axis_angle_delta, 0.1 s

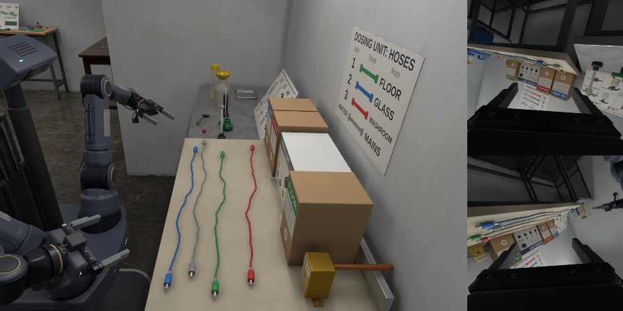R 266 -269 968, 56 78 -28, -71 63 32, 110. L 271 497 936, 81 -52 -27, 50 85 -16, 110. Base. Camera 528 -839 1537, 5 86 -50, 100 -3 4

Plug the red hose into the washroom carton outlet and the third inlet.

right position: 0.4 0.0 -0.1; rotation: -0.85 0.30 0.43 1.2
left position: 0.4 -0.2 0.0; rotation: 0.84 0.36 -0.42 1.2
base: 0.0 0.0 0.0
